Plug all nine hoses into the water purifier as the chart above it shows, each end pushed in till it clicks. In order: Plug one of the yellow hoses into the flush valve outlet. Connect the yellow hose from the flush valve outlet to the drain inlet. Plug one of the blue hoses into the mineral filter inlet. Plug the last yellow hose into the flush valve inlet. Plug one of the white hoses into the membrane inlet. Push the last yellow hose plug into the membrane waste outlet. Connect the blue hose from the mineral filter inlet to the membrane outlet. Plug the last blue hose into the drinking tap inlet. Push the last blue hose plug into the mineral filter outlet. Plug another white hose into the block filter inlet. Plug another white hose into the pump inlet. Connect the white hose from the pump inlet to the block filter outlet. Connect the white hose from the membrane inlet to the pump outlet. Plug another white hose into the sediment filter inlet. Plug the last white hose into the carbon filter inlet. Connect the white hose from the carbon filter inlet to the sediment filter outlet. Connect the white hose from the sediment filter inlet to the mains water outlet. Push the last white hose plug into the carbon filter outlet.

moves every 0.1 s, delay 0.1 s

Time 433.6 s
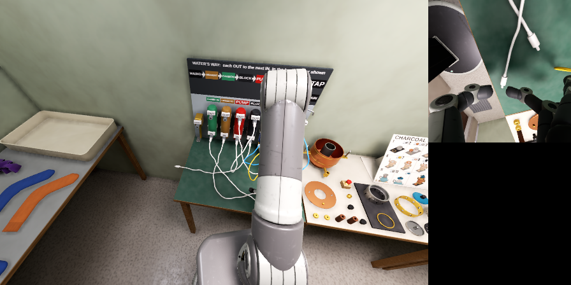C548 R572723336520598500548490587023t500475658i530625657m500522660r470624657e541558339 E492548

R506521506501504500500
R502517502
R500513500
R500509500500500500500
R501506501
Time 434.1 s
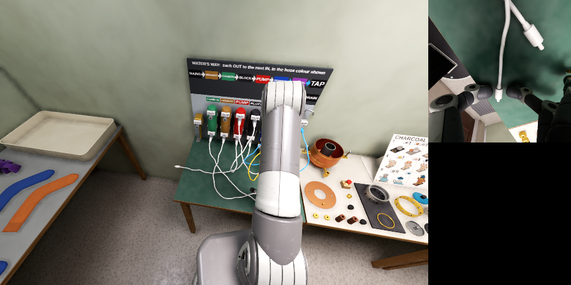C548 R575734339520598499554490583023t500476656i530625657m500522660r470624657e545569346 E492548

R501506501t500498503
R501505502t500498504
Rt500497505
hold
Rt500497506
Rt500501504m500496500
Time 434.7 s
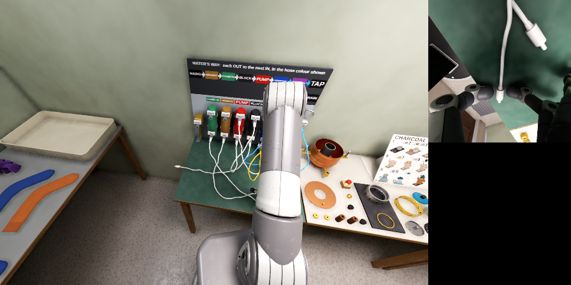C548 R575734339519598498555491583022t500477655i530625657m500522660r470624657e546569346 E492548

Rt500502503m500495500
Rm500495500
Rt500502502m500495500
Rm500495500
Rm500495500
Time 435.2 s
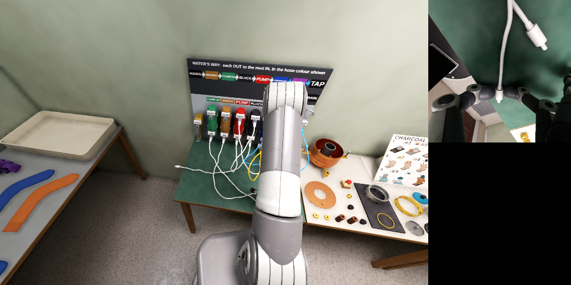C548 R575734339519598498555491583013t500480655i530625657m500516660r470624657e546569346 E492548

Rt500502503m500499501
Rt500503500i500497503m500490495r500497503
Rt500511496i500495505m500479487r500494505
Rt500516491i500493506m500471478r500493506
R501504501t500515492i500492506m500473480r500492506
R499500499t500517492i500492506m500472481r500492506
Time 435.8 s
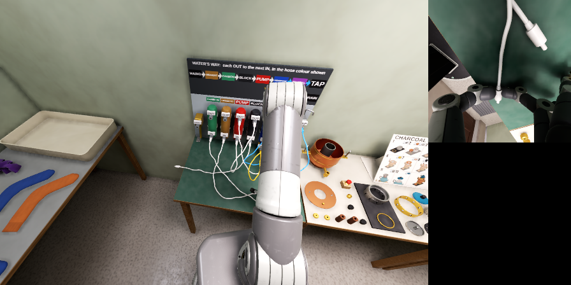C548 R575734339519598499555490583007t500481654i530620661m500512658r470619661e546569347 E492548

R498495497i500492506r500492506
R496489493i500492505r500492505
R494484491t500514493i500492505m500476485r500492505
R495485492t500511494i500492505m500480488r500492505
R497490496t500508496i500492505m500485492r500492505
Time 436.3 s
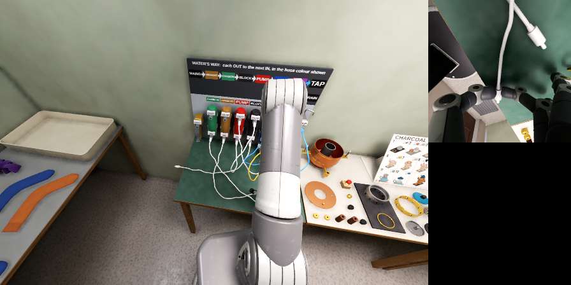C548 R573730336520598499554490583006t500482656i530607670m500512659r470607670e544565344 E492548

R499495498t500507497i500492505m500487493r500491504
Ri500494503r500494503
Rr500495502
hold
Ri500509495r500508496
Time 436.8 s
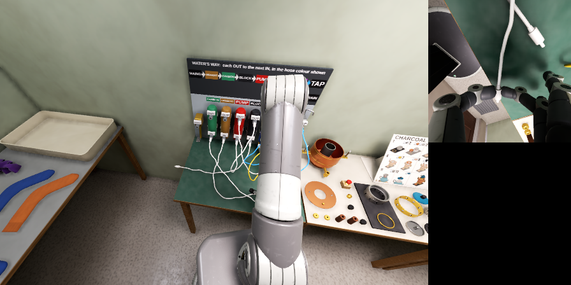C548 R572727335520598499554490583007t500481656i530597676m500512660r470597676e542562342 E492548

Ri500519489r500519489
Ri500519488r500519489
Ri500516488r500518487
Rr500515488
hold
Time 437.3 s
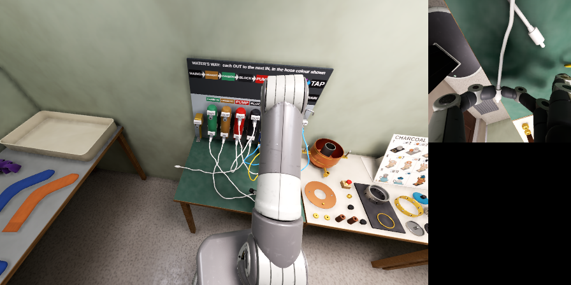C548 R572727335520598499554490583007t500481656i530616664m500512660r470618662e542562342 E492548

Ri500507494
Ri500507494
hold
hold
R494491492496500502500
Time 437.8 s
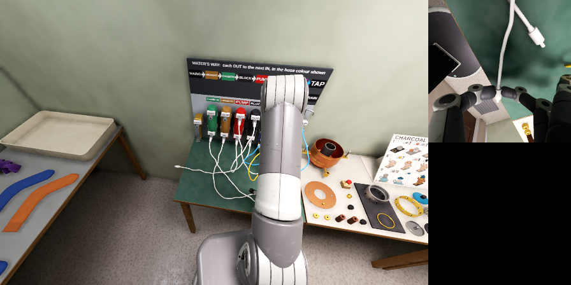C548 R572727335520598499554490583007t500481656i530621660m500512660r470626656e542562342 E492548

R489481484493500505500
R486470483491498506500
R487463488491495506500
R490458504495490503500
R494455517499486501500
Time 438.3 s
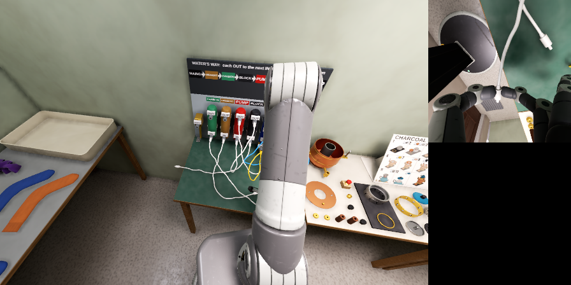C548 R566713329512599488550505587007t500481656i530622660m500512660r470626656e540550330 E492548

R493454522500484500500
R490455523501483500500
R486458523502482500500
R483461523502482500500
R480466524502482500500
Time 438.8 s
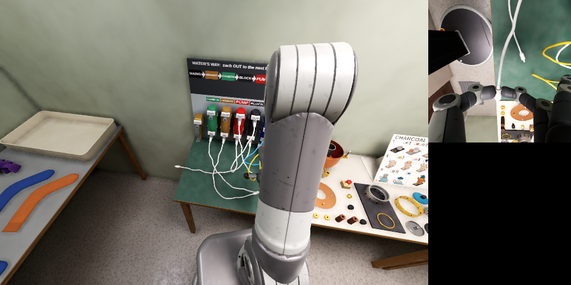C548 R561691339514599494524503597007t500481656i530622660m500512660r470626656e531534305 E492548

R479471527502482500500
R478475529502482500500
R478478531502482500500
R477482533502482501500
R477484534502482502500
